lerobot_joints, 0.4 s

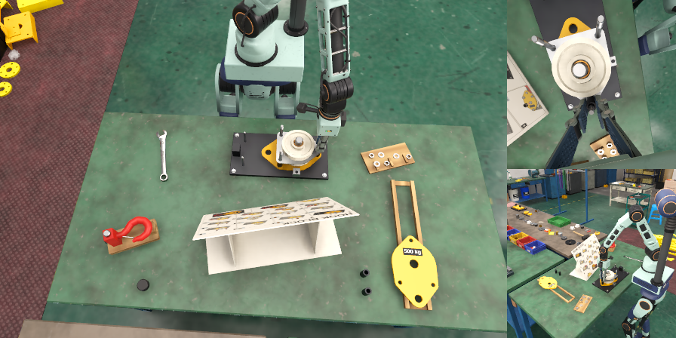R joints -53 25 -18 127 16 29 113, 328 230 100, 0 0 -100, -100 0 0, 19. Torso joints 433. Base. Camera 918 64 1096, -44 -5 -90, -6 100 -2
{"j1.pos": -53.2, "j2.pos": 25.2, "j3.pos": -17.7, "j4.pos": 127.4, "j5.pos": 15.7, "j6.pos": 29.2, "j7.pos": 113.2, "grip.pos": 13, "t1.pos": 432.6, "forward.pos": 0.0, "left.pos": 0.0, "turn_left.pos": 0.0}

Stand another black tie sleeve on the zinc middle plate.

{"j1.pos": -53.7, "j2.pos": 24.1, "j3.pos": -18.2, "j4.pos": 127.4, "j5.pos": 15.1, "j6.pos": 30.1, "j7.pos": 113.7, "grip.pos": 21, "t1.pos": 432.6, "forward.pos": 0.0, "left.pos": -0.1, "turn_left.pos": 0.0}
